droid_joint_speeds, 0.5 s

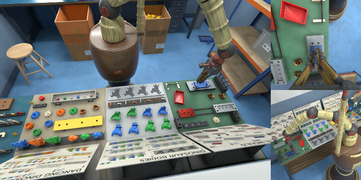R joints -57 41 26 72 5 44 -36, 373 570 82, -9 -1 -100, -100 1 9, 4. Torso joints 278. Base. Camera 879 27 800, -56 9 -83, 14 99 2

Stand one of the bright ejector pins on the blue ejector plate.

[-0.05, -0.05, 0.03, 0.05, -0.15, -0.11, 0.16, 1.00, 0.000, 0.000, 0.000, 0.000]
